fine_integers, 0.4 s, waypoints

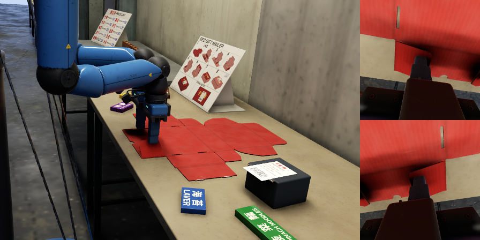R 355 -97 39, 0 0 -100, -1 -100 0, 0. L 355 41 38, 0 0 -100, 0 -100 0, 0. Base. Camera -30 -1183 503, 38 87 -32, 93 -37 8
35525,-9710,3880,31402,-140,30,0,35527,4148,3849,-31382,30,-7,0,0,0,0

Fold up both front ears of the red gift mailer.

43911,-15277,5795,30824,-320,52,0,43950,9619,5760,-30802,-156,37,0,5,6,1
